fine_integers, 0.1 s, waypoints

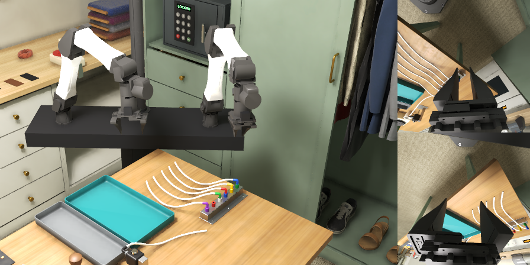R 268 3 118, 21 3 -98, -2 100 3, 75. L 340 389 158, 11 4 -99, -17 98 2, 25. Camera 1878 222 1056, -86 1 -50, 0 100 2
26809,338,11823,-256,29252,485,7500,34018,38897,15777,-2622,30151,499,2545

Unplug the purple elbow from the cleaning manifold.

26835,-851,12062,-411,28142,574,7500,36518,35497,16613,-3913,29307,912,2545
